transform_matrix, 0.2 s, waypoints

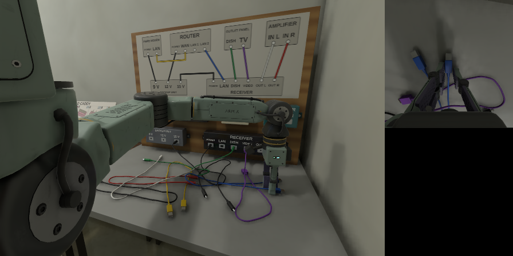R 709 -273 799, 0 -3 -100, -99 -12 0, 18. Base. Camera 154 -213 1130, 90 35 -25, 35 -94 -2
matrix: 0.125 -0.992 0.004 0.709 -0.992 -0.125 -0.034 -0.273 0.034 0.000 -0.999 0.799; gripper: 0.018
base: 0.000 0.000 0.000

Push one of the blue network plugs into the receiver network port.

matrix: 0.128 -0.992 0.007 0.709 -0.990 -0.128 -0.051 -0.273 0.051 -0.001 -0.999 0.799; gripper: 0.010
